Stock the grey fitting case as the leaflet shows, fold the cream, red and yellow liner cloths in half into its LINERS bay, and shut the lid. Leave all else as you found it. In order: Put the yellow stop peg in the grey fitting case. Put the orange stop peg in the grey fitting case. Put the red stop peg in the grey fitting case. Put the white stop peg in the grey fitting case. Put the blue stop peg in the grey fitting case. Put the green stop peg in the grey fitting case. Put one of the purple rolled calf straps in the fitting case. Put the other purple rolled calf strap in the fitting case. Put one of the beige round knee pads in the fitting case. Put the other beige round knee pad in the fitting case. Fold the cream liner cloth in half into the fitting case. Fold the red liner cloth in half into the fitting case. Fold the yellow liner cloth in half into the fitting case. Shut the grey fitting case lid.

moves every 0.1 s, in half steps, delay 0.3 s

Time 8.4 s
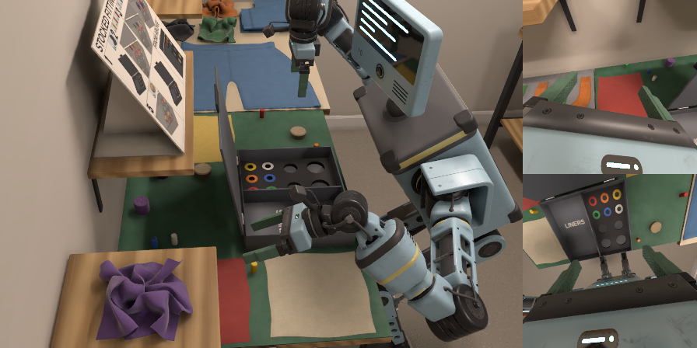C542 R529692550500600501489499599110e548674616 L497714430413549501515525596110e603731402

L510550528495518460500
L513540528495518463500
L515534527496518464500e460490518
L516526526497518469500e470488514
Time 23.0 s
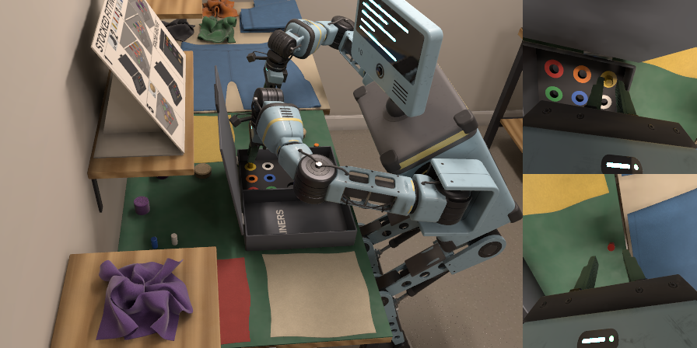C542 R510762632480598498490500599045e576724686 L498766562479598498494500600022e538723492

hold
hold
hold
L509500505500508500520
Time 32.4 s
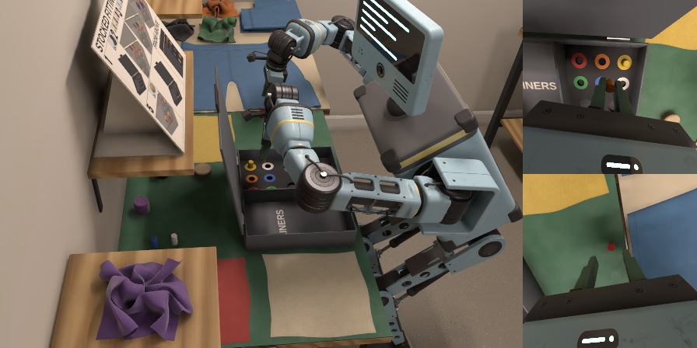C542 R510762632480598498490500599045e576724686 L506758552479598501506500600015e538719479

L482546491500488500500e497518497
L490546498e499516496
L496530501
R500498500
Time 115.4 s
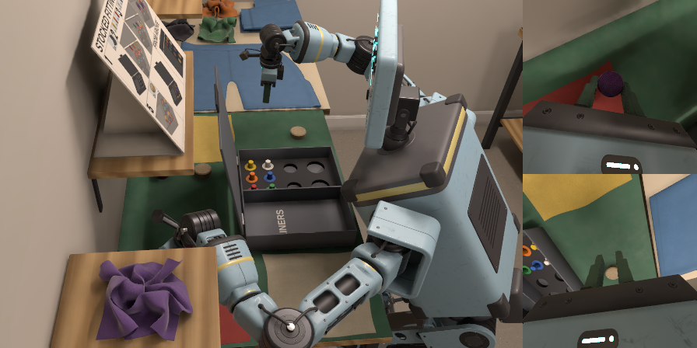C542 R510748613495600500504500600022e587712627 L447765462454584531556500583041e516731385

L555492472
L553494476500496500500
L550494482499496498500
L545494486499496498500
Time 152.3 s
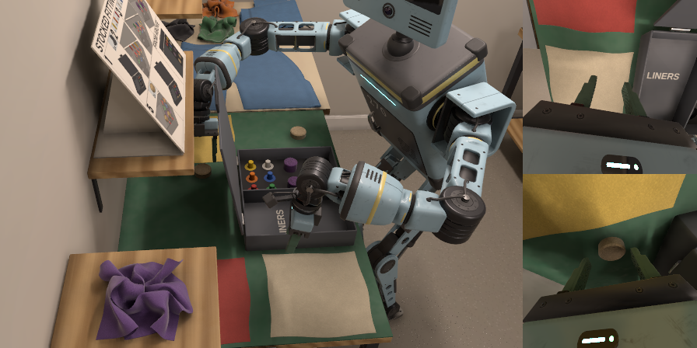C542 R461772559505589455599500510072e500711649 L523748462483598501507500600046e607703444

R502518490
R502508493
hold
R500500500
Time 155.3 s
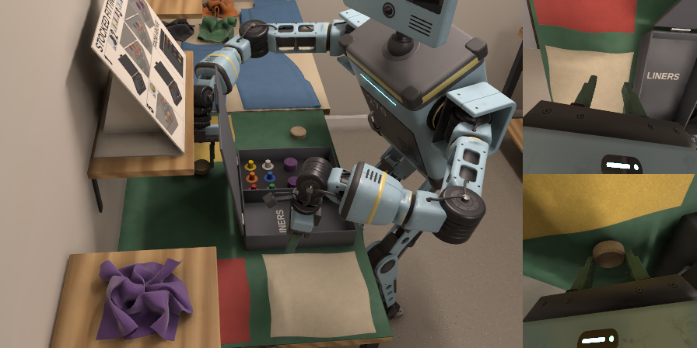C542 R461774558505589455599500510052e499711648 L523748462483598501507500600046e607703444

R510484568
R520482561
R545482557
R568482553
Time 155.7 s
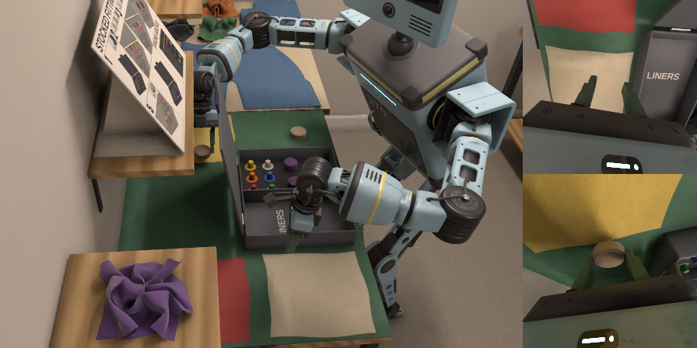C542 R461770571505589455599500510052e502709660 L523748462483598501507500600046e607703444

R584478534500498500500e534482566
R591476512500496500500e526482544
R600474498500494497500e520488530
R603472489500494497500e516486526
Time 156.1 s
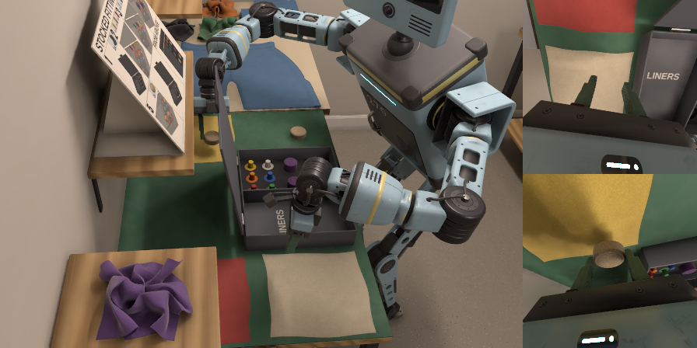C542 R470766584504589455599501510052e508707675 L523748462483598501507500600046e607703444

R607480484502492499500
R603482477500492500500
R598490468499490498500
R593496456499488498500
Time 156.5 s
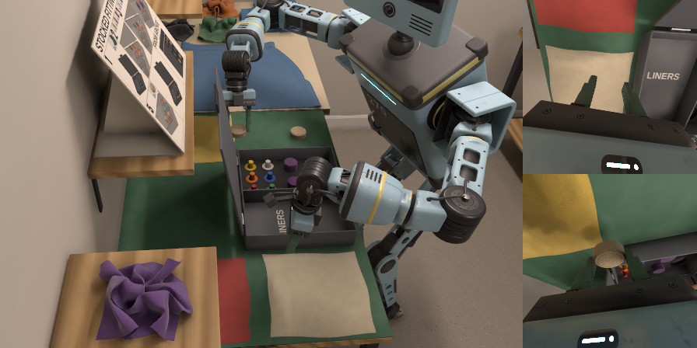C542 R491760585506589455599500514052e513703683 L523749462483598501507500600046e607703444

R589498444500488500500
R585498434500488500500e460494427
R580498428499486498500e458492410
R575500427499488498500e462494404
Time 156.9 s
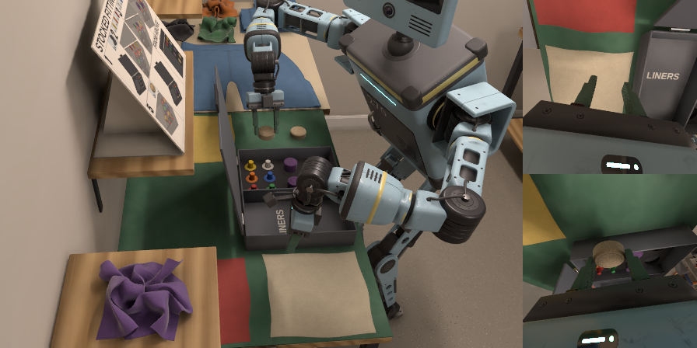C542 R514758579509589455598500521052e511703680 L523748462483598501507500600046e607703444

R572500430500490500500
R564498433500490500500
R561502436499492498500
R558506438499494498500e490504407
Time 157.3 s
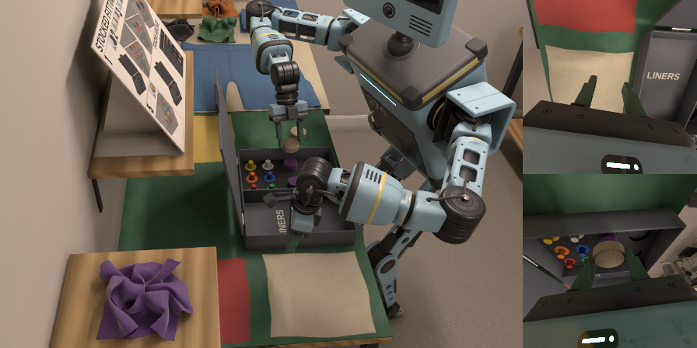C542 R531758564514589457595500530052e502702662 L523749462483599501507500600046e607703444

R549512446500494500500e496504414
R538516452500494500500e499508430
R526528465500494500500
R516540479498494501500
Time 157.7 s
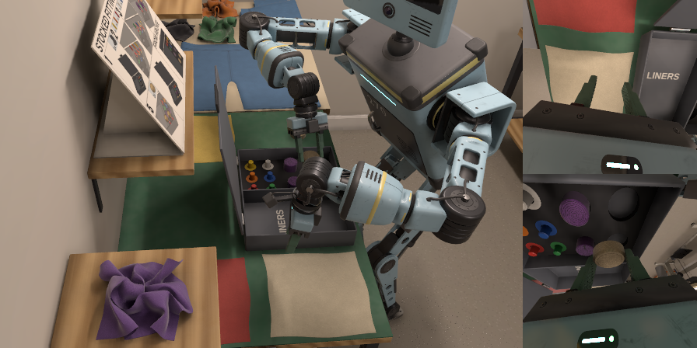C542 R545758550516589458593500536052e498702640 L523748462483598501507500600046e607703444

R508548491
R503548497
R500532500
R500510500
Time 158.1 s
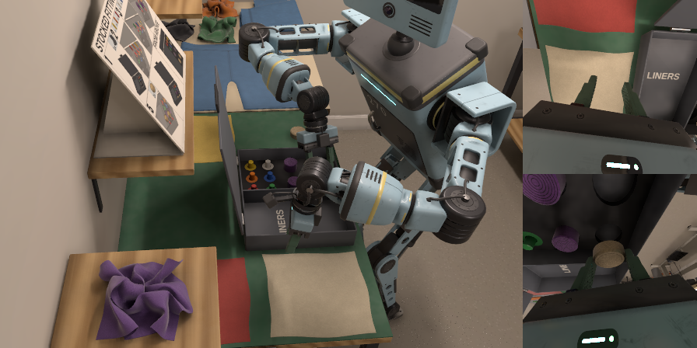C542 R552764542518589459592500540052e499706628 L523748462483598501507500600046e607703444

hold
hold
hold
R500502500
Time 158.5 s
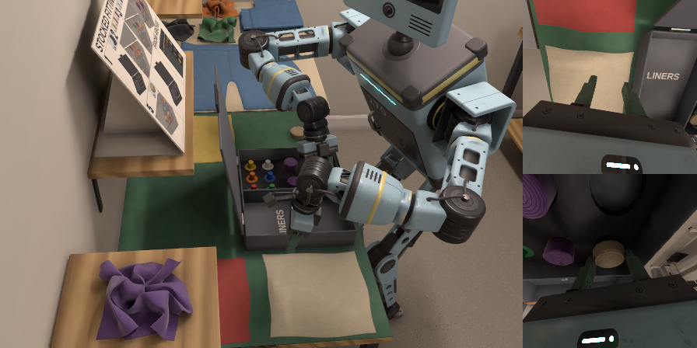C542 R552771541518589458591501540052e499711628 L523748462483598501507500600046e607703444

R500504500
R502506499
R502506499
R500508500
R500510500
R500508500
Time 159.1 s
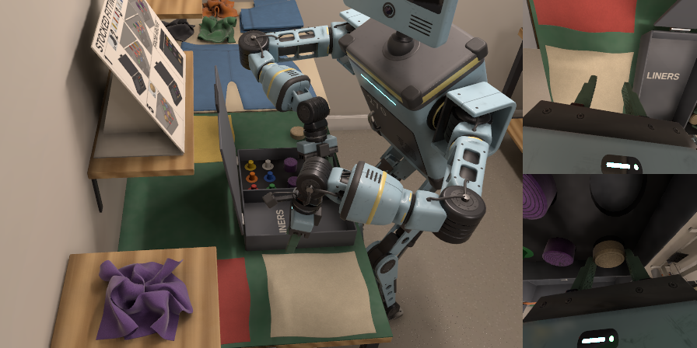C542 R552772541518589458591501540052e499711627 L523748462483598501507500600046e607703444

R500508500
R500506500
R500504500
R500502500
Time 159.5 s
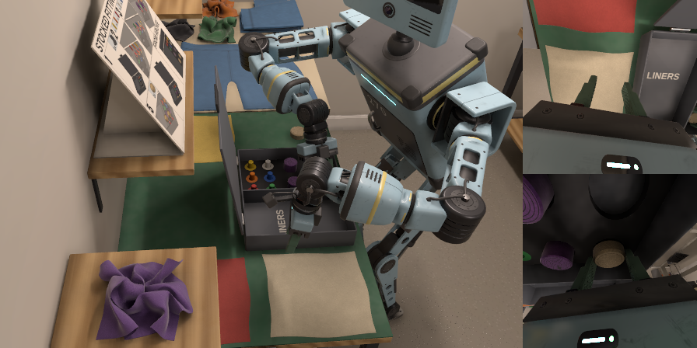C542 R553773541518589458591500540052e499713627 L523748462483598501507500600046e607703444

hold
hold
R500502500
R500506500
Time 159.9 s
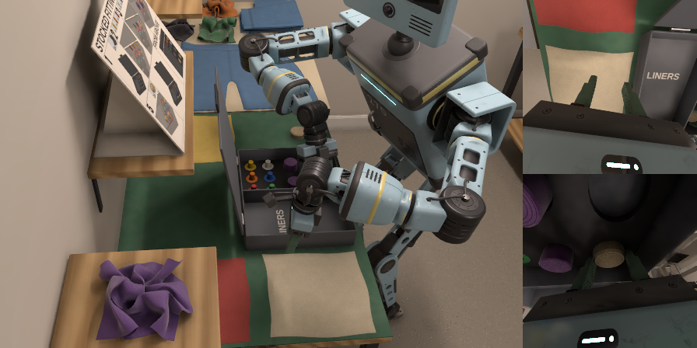C542 R553775541518589458591501540052e499714627 L523748462483598501507500600046e607703444

hold
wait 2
R500500500500500500510
R500500500500500500506
hold
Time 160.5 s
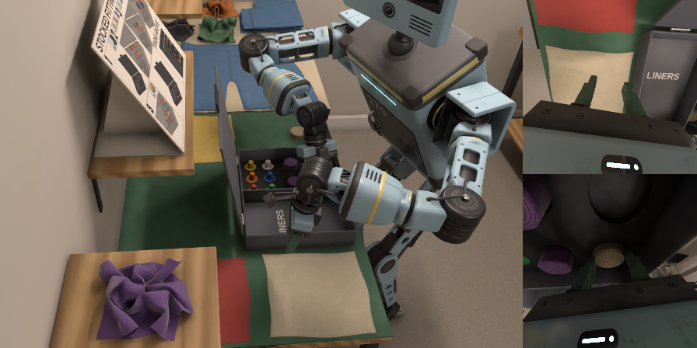C542 R552775541518589458591501540052e499714627 L523748462483598501507500600046e607703444

hold
hold
hold
R500480500e497480500
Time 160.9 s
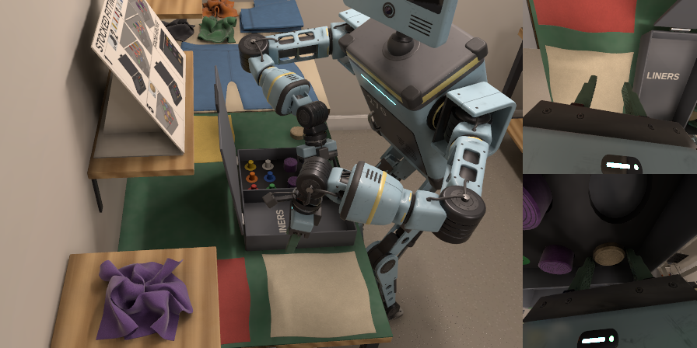C542 R552775541518589458591500541058e499714627 L523748462483598501507500600046e607703444

R500456500e497464497
R496442508504500502500
R491442520510500502500
R486452533511500504500
R482466538509500505500
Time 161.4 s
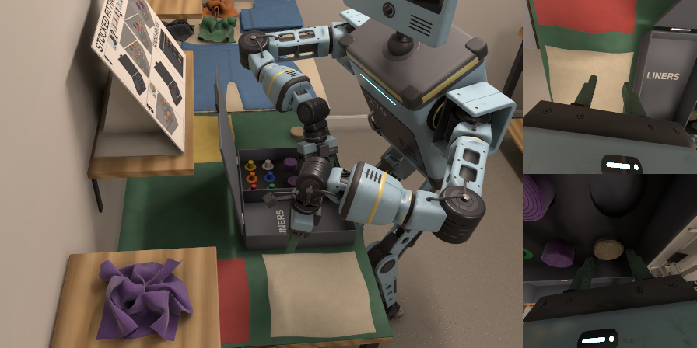C542 R552771541518589458591501540058e499710627 L523748462483598501507500600046e607703444

R488482526
R496494508503500500500
hold
hold
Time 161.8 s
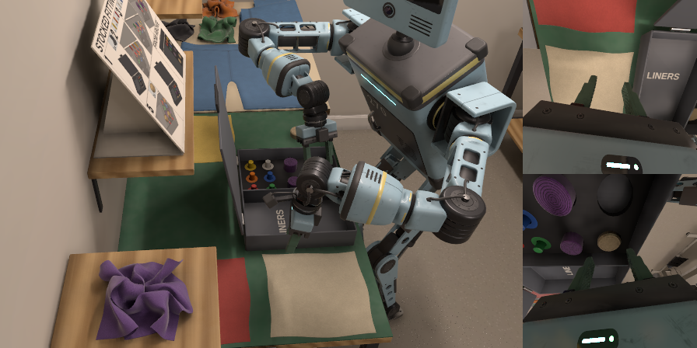C542 R550760548515592465591500540058e498701631 L523748462483598501507500600046e607703444

hold
hold
hold
R498500501
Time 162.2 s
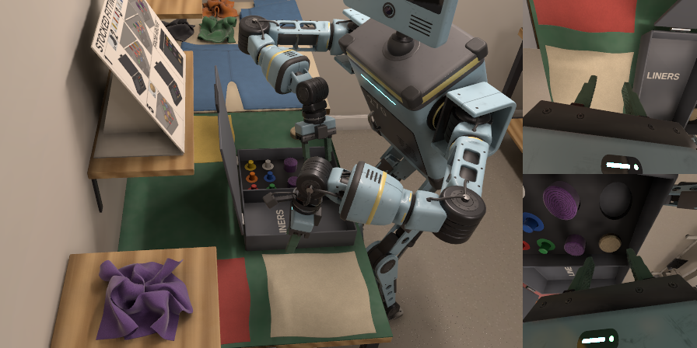C542 R549759549515593466591500540058e498700632 L523748462483598501507500600046e607703444

R500500503 L500500503 B500501499
R500500503 B500502499
R500500503 L500500503 B500503499
R498500504 L500500503 B500504499
R497500505500498500500 L501500504 B500504498
R498500507 L501500504 B500504497
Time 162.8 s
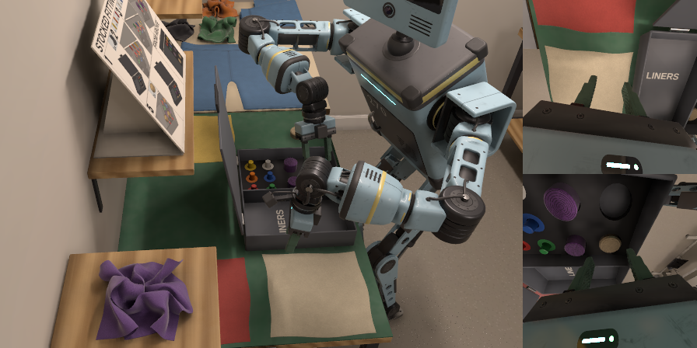C542 R549759549515593466592500540058e499700632 L523748462483598501507500600046e607703444

R498500507 L501500507500498500500 B501505497
R496500508 L501500507 B501506497
R495502507500498500500 L499502506 B500507497
R496500508 L501500507500498500500 B500507497
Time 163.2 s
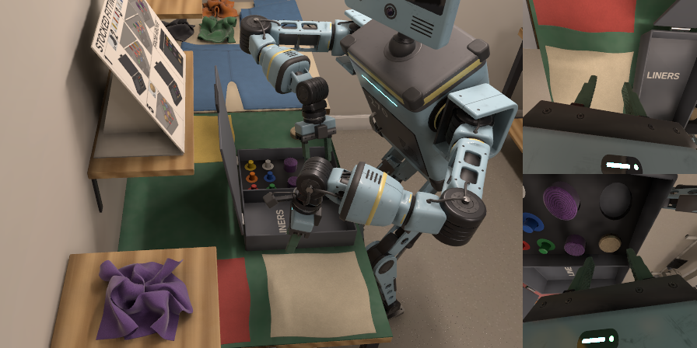C542 R549759549515593466591500541058e500701633 L523748462483598501508500600046e607703442

R498500510500498500500 L502498509 B500508496
R495500512e502492512 L501500510 B500508495
R495500512500498500500 L501502510500498500500 B501509495
R495500512 L502500512 B501510496
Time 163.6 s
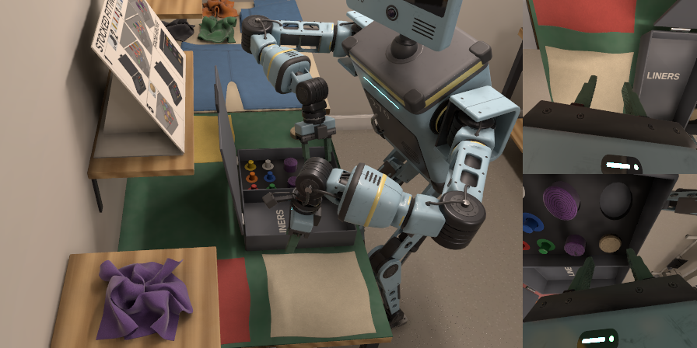C542 R549759549515593466591500541058e501701634 L523748462483598501507500600046e606703440

R495500512500498500500 L501498510500498500500e498492501 B500510495
R496500514 L501500510 B500510495
R496500517500498500500 L502500514500498500500 B501511494
R493502516 L502502514 B501512494
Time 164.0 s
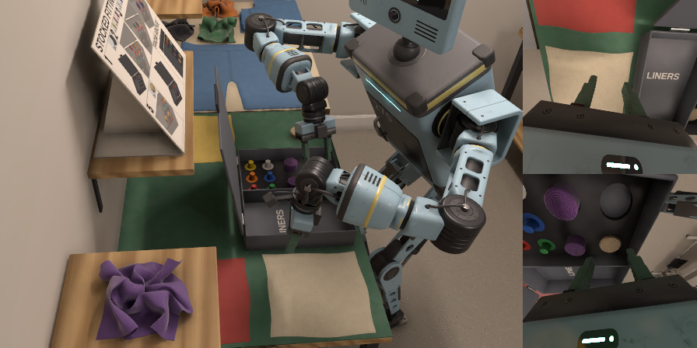C542 R549759549515593465591500540058e504700635 L523748462483598501508500600046e605703437

R493500514500496500500 L500502513500498500500 B500512494
R494500515 L500500513500496500500 B500513494
R494500518500498500500 L503498516 B501513493
R493500516502498499500 L500500516500498500500 B501513493
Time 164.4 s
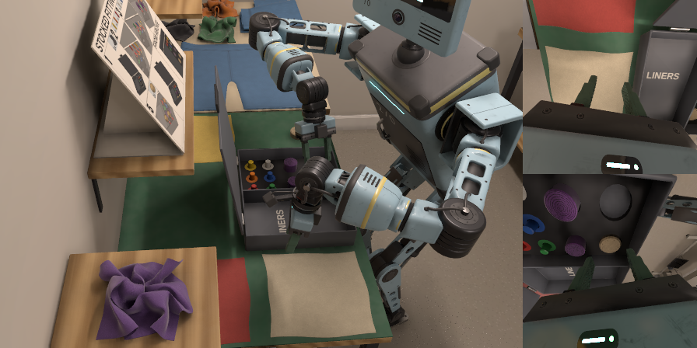C542 R549759549515593465592500540058e507700637 L523748462483598501508500600046e603702433

R491500518502498499500 L499502514500496500500 B501514493
R491500518500496500500 L501500517 B501514493
R493500519 L503498516501498502500 B501515493
R493500519500498500500 L501500517500496500500 B500515493
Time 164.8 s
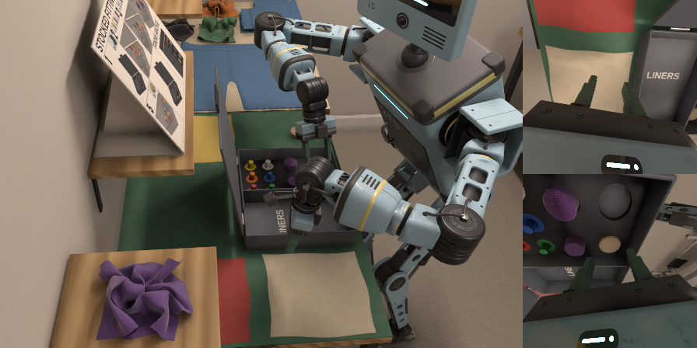C542 R549759549515593466592500540058e511700639 L523748462483598501507500600046e601702429

R493500519500496500500 L501500517 B500515492
R492500522 L501500517500498500500 B501515492
R491500523501498502500 L501500517501498502500 B501516492
R491500520501496502500 L501502517502496499500 B501517492
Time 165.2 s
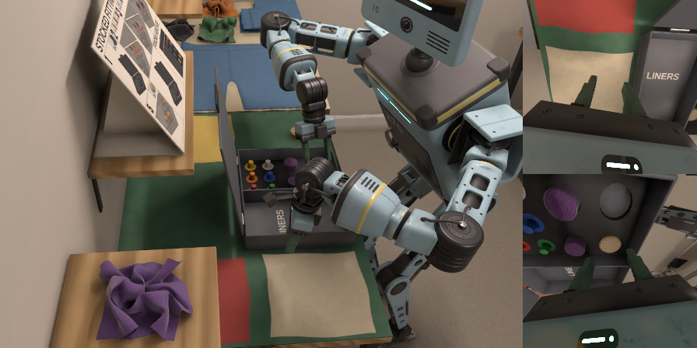C542 R549759549515593465592500540058e516701641 L523748462483598501507500600046e599702424

R493500519500496500500 L501500517502496499500 B501517492
R491500520500496500500 L501498520500496500500 B501517491
R490500522 L501500520 B501516491
R491500523500498500500 L501500520500498500500e490494506 B501516492
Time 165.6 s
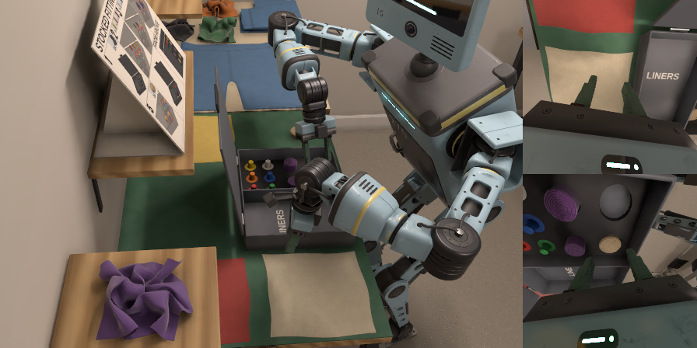C542 R549759549515593466591500541058e523701643 L523748462483598501507500600046e596702419

R491500523500496500500e513494528 L501500520500496500500e492492506 B501517492
R491500523500496500500 L503500519500496500500 B500518491
R490500522500496500500 L501498517501496502500 B500518491
R492502522502496499500 L503502519500496500500 B501517491
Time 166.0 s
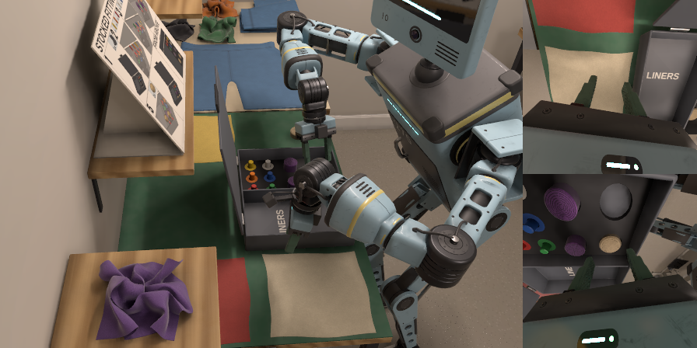C542 R549759549515593465592500540058e530702644 L523748462483598501508500600046e593702414

R490500522 L501500520500496500500 B501517491
R488502523500498500500 L500500521 B501517491
R492500522500496500500 L501500520500498500500 B501517492
R492500522500496500500 L503500519500496500500 B501518492
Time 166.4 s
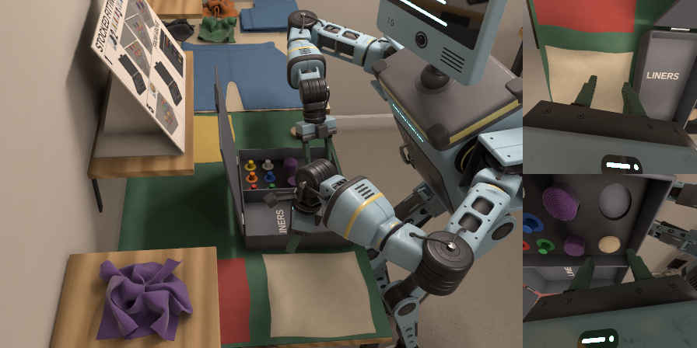C542 R549759549515593466591500541058e538701645 L523748462482598501507500600046e589701410

R491500523500496500500 L503500519500496500500 B501518491
R491500523 L500500518500496500500 B501517491
R492500522500496500500 L500500518 B501516491
R491500523500496500500 L501500520500498500500 B501517492
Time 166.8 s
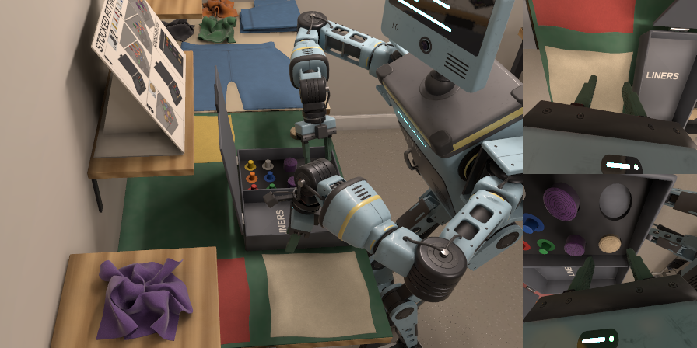C542 R549759549515593465591500541058e546701645 L523748462483598501507500600046e585701406

R491500520 L503500519500496500500 B501517492
R491500520500498500500 L501500517500496500500 B501516492
R492500522500496500500 L501500520500496500500 B500516491
R491500523500496500500 L501500520 B500516492
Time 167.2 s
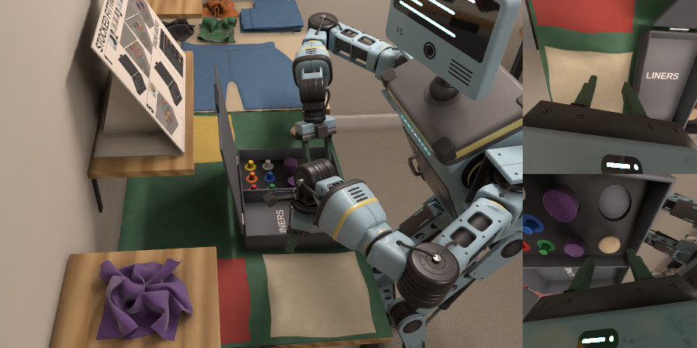C542 R549759549515592465591500541058e555702644 L523748462483598501508500600046e581701402

R491500520501496502500 L503500516500498500500 B501516492
R491500518 L502500514500496500500 B501516492
R491502518502498499500 L500500516e494490508 B501515492
R494500521502496499500 L501500517500498500500e494492508 B501514493
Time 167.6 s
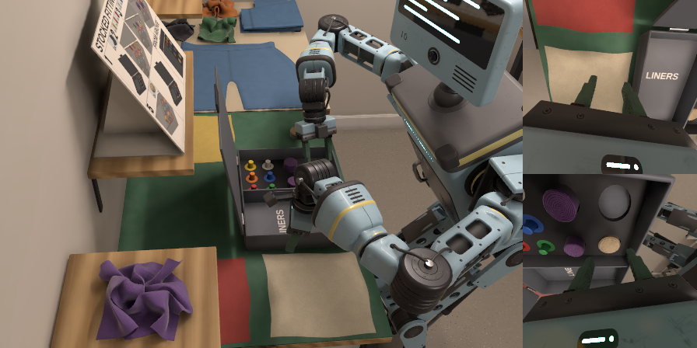C542 R549759549515592465591500540058e563702642 L523748462483598501508500600046e577701399

R494500521500496500500 L501498517500496500500 B501514493
R491500518 L501500517 B500514493
R493500516500498500500 L500500516500498500500 B500514493
R494500518500496500500 L502500514501498502500 B501513493
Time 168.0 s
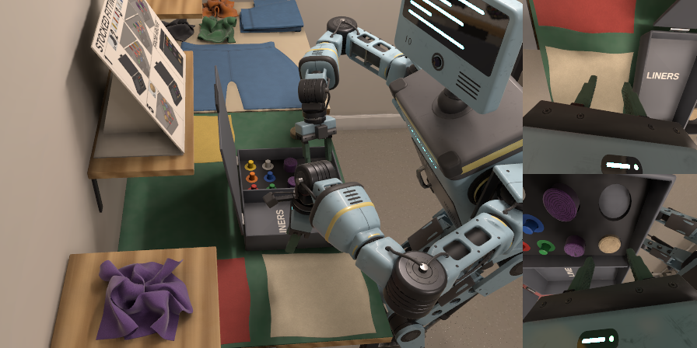C542 R549759549515593466591500541058e569702639 L523748462483598501508500600046e573700396

R493500516 L502500514 B501513494
R493500516500498500500 L500502516500498500500 B501512494
R494500515500498500500 L500500513500496500500 B500512494
R494500515500498500500 L502500512 B500511494
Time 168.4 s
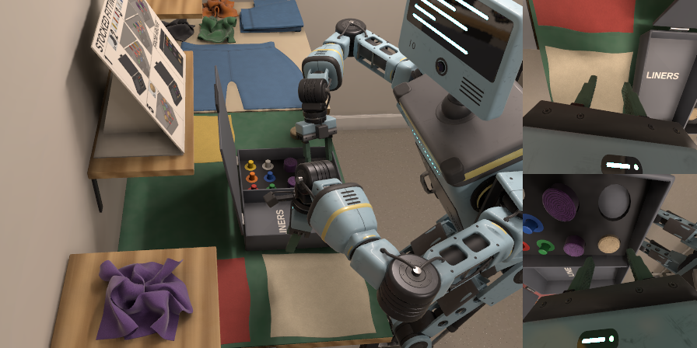C542 R549759549515593466591500541058e576703637 L523748462482598501508500600046e570700394

R496500514500498500500 L502500512500498500500 B500511495
R495500512500498500500 L500500513 B501510495
R495502512 L499500511502498499500 B501510495
R495502512500498500500 L501500510 B501509495
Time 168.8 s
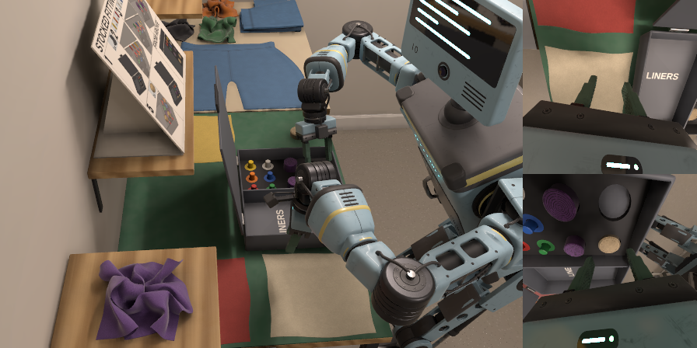C542 R549759549515593465591500540058e581703634 L523748462482598501507500600046e567700393

R496500511 L502500509500498500500 B500508496
R496498511500498500500 L502500509 B500508496
R496500511 L501500510 B500508496
R496500508 L501500507500498500500 B500507497
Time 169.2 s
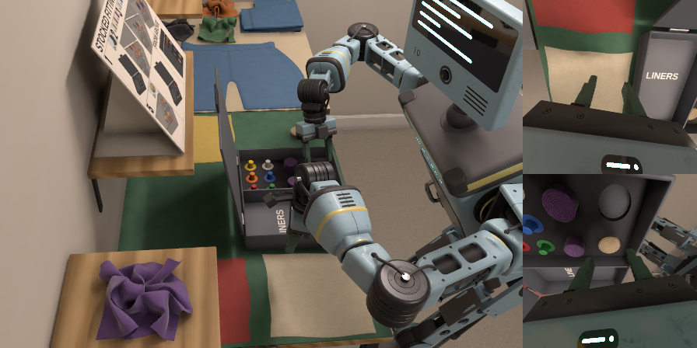C542 R549760549515593465592500540058e585703632 L523748462483598502508500600046e565701391

R496500508500498500500 L499500506 B500506497
R496500508 L501500507 B501505497
R498500507 L501500507 B501504498
R498500504 L499500506500498500500 B500504498
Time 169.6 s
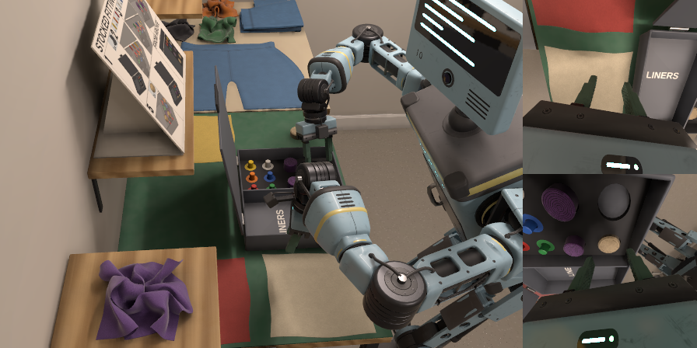C542 R549759548515593465592500540058e588703629 L523748461483598501507500600046e563700390

R498500504 B500504498
R500500503 L501498502 B500503499
R500500503502498499500 L500500503 B500502499
hold
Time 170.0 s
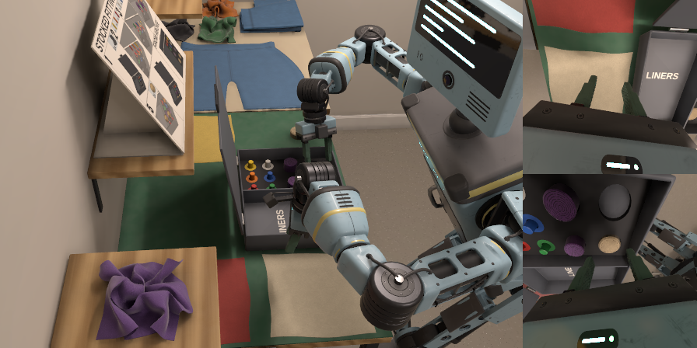C542 R549759549515593465592500540058e589703628 L523748462483598501507500600046e562700390

R498500501500500500500
hold
hold
hold
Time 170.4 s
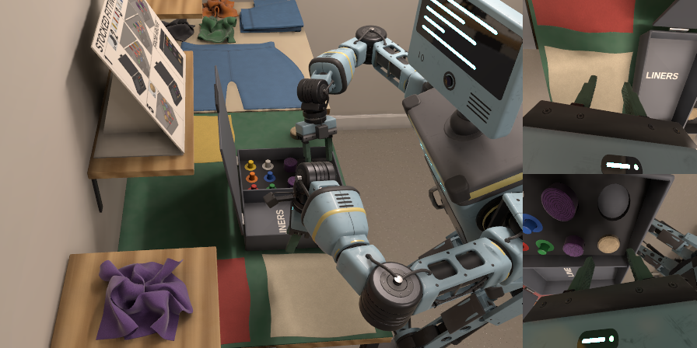C542 R549759548516593466591500541058e590703627 L523748462483598501507500600046e561700390

R496500524504502502514
R491500552511506504500
R488500567515508506500
R488500576518508506500
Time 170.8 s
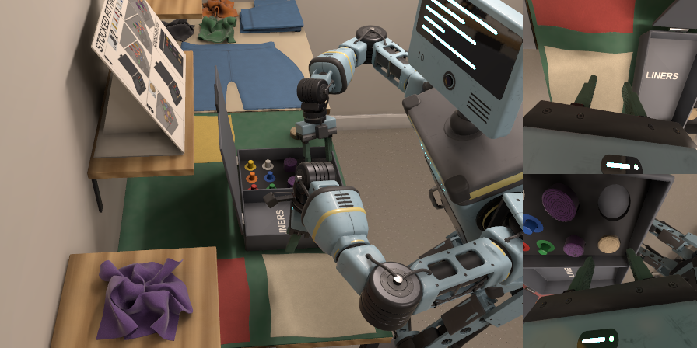C542 R549759549515593466592500540059e590703627 L523748462483598501507500600046e561700390

R485500585519508507500
R483500592522510508500
R484502599524512506500
R482502601522512508500
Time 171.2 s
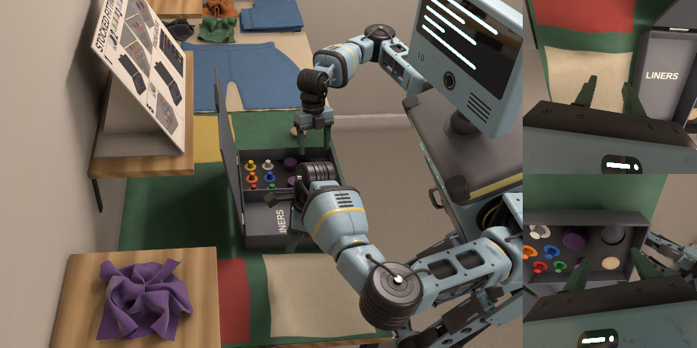C542 R546759564509597476594500535072e597703630 L523748462482598501507500600046e561700390

R483510598518510506500
R485520591513508503500
R486530580508506501500
R487534568507506502500
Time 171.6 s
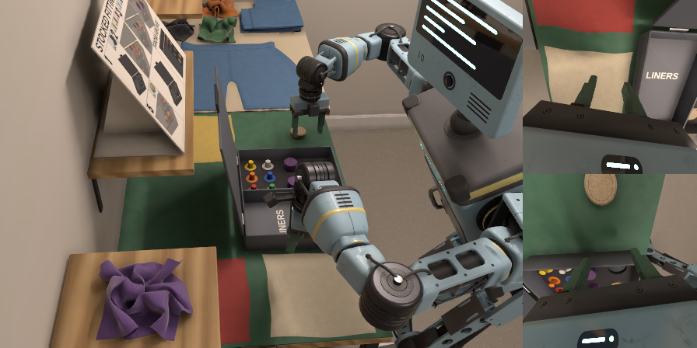C542 R542760586502600491596500527072e605703633 L523748462482598501507500600046e561700390

R491534557507504502500
R493528548507504502500
R495516528
R498506510
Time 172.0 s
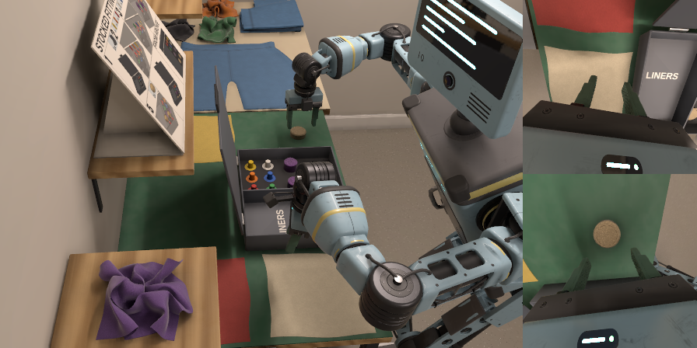C542 R539766603501600497598500522072e610704634 L523748462483598501507500600046e561700390

hold
hold
hold
R500510500
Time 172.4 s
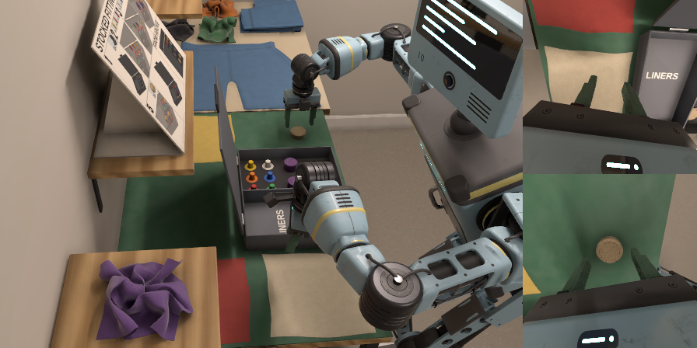C542 R538770608500600500598500520072e611704634 L523748462482598501507500600046e561700390

R500520500
R498530501
R497534503
R498532501
R500524503
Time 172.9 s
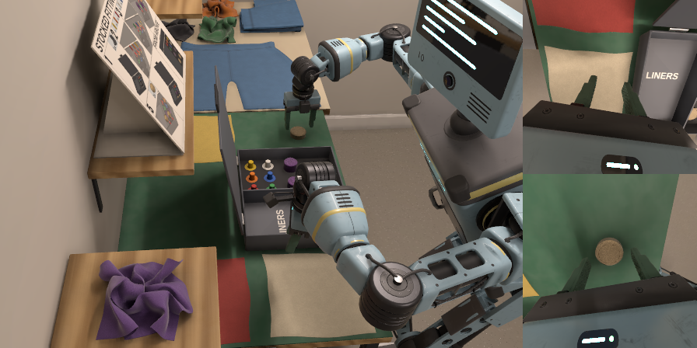C542 R538773608500600500598500520072e611704634 L523748462482598501507500600046e561700390

R500512503
R500504500
hold
hold
